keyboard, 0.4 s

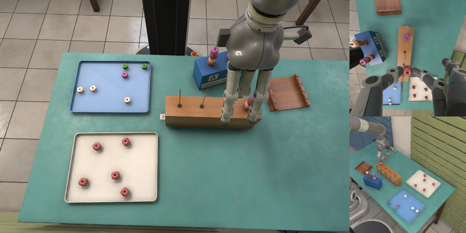R 148 443 268, 0 100 -6, 1 -6 -100, 18, tips 0 -22 175, 30 94 176, 0 20 177, -30 97 176. Base. Camera 1512, 1 93 37, 100 -1 0

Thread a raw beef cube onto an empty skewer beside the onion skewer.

> d7 f3 w5 e1 x15
